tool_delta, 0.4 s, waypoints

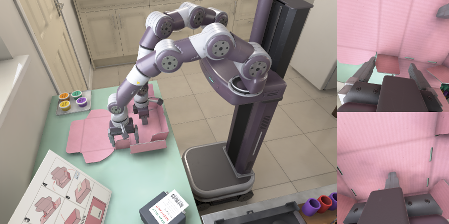R -146 818 807, 1 100 0, -20 0 98, 0. L -217 776 647, -1 100 0, 98 1 18, 94. Base. Camera 833, -2 68 73, 100 3 0

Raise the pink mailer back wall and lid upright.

R503500509500501500500 L500518483499500500500 B500500500
